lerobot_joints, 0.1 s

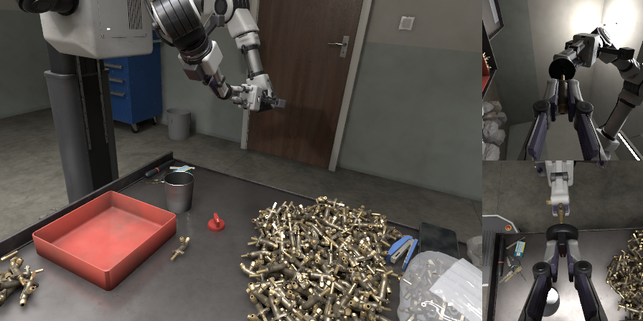R joints 128 12 94 49 -52 44, 590 -180 298, 3 70 -71, 100 -1 2, 10. L joints 94 -15 69 -71 100 -68, 590 -95 272, -2 -96 27, -3 27 96, 10. Torso joints 680. Camera 954 -837 459, -37 83 -42, 90 43 7
{"right_j1.pos": 128.5, "right_j2.pos": 12.3, "right_j3.pos": 93.8, "right_j4.pos": 48.6, "right_j5.pos": -52.1, "right_j6.pos": 43.9, "right_grip.pos": 10, "left_j1.pos": 93.8, "left_j2.pos": -14.9, "left_j3.pos": 68.6, "left_j4.pos": -70.5, "left_j5.pos": 99.6, "left_j6.pos": -67.6, "left_grip.pos": 11, "t1.pos": 680.2}

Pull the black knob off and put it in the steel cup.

{"right_j1.pos": 129.1, "right_j2.pos": 14.8, "right_j3.pos": 93.1, "right_j4.pos": 45.0, "right_j5.pos": -52.7, "right_j6.pos": 45.5, "right_grip.pos": 0, "left_j1.pos": 93.4, "left_j2.pos": -11.9, "left_j3.pos": 69.5, "left_j4.pos": -73.6, "left_j5.pos": 100.9, "left_j6.pos": -68.5, "left_grip.pos": 0, "t1.pos": 680.2}
